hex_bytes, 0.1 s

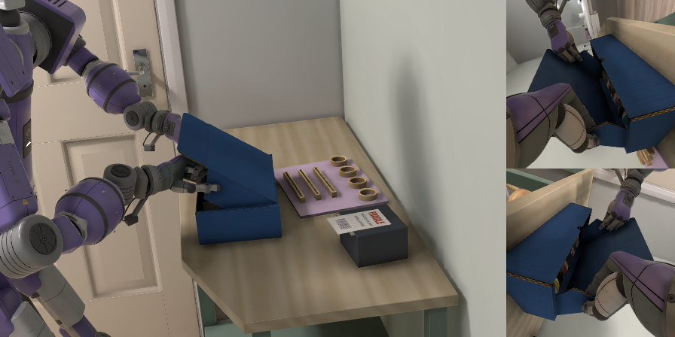R -144 679 1549, 95 30 -2, 6 -13 99, 0, tips 13 30 124, 19 43 123, 7 45 63, -10 43 56. L -153 680 1805, 95 30 8, -13 14 98, 1, tips 12 -27 125, 19 -42 122, 6 -45 63, -10 -43 56. Base. Camera 815, -3 39 92, 100 9 0

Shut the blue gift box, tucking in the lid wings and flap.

800800800800800800FFF8008008008008008008008008008008008007F88117F3800800800FFF800800800800800800800800800800800800800800800
